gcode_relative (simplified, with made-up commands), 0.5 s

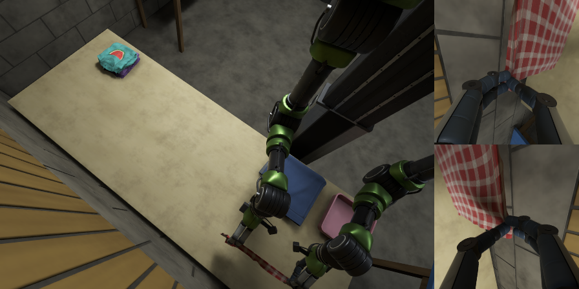R 585 -144 349, 77 -3 -64, 64 -3 77, 0, tips 0 -3 142, 12 6 143, -12 17 147. L 593 82 349, 77 -3 -64, -64 2 -77, 0, tips 0 8 145, 12 -2 146, -12 -3 147. Base. Camera 610 -275 1113, -34 -12 -93, -54 84 8

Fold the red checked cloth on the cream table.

T1 G91 G1 X0.5 Y0.3 Z-38.2 A0.1 B0.0 C0.2 S0.1
T2 G91 G1 X0.4 Y-0.4 Z-38.5
